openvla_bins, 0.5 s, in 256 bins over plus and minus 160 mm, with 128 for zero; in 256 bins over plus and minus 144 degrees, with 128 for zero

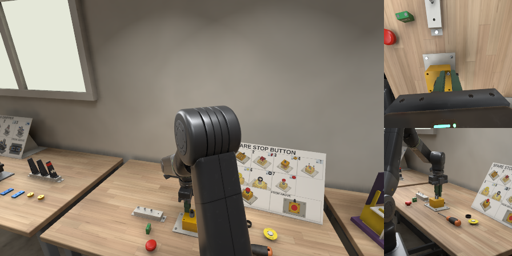R -19 338 750, 0 94 34, 21 -33 92, 14. Base. Camera 639, 0 -94 -34

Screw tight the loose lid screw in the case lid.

128 128 128 128 79 110 32 128 128 128
